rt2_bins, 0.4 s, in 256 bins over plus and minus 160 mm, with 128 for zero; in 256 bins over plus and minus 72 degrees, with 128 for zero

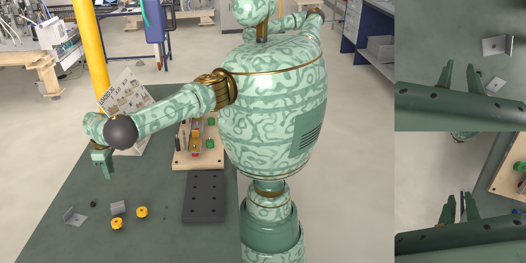R 338 -281 1079, 0 0 -100, 25 97 0, 20. L 337 510 954, 0 -1 -100, -67 74 -1, 27. Base. Camera -673 888 1693, 67 -54 -50, -66 -75 -8

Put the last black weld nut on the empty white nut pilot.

0 128 128 128 128 128 128 210 126 188 117 127 128 132 192 128 128 128
